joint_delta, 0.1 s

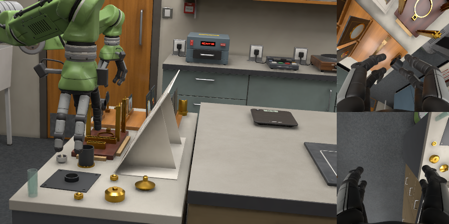R joints 37 67 -12 52 128 138 1, 575 -569 260, 0 0 -100, 0 100 0, 126, tips 18 -74 147, 18 74 147, -18 74 147, -18 -74 147. L joints 20 -21 70 66 55 -148 78, 442 351 188, 0 9 -100, -76 -64 -6, 40, tips 18 33 147, 18 -23 147, -18 -23 147, -18 23 147. Torso joints 819. Base. Camera 818 -1436 543, -8 97 -25, 99 9 6

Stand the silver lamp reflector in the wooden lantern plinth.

R500500500501499501499500 L542524433551479508314485t500487500i500504500m500504500r500496500 B500500500
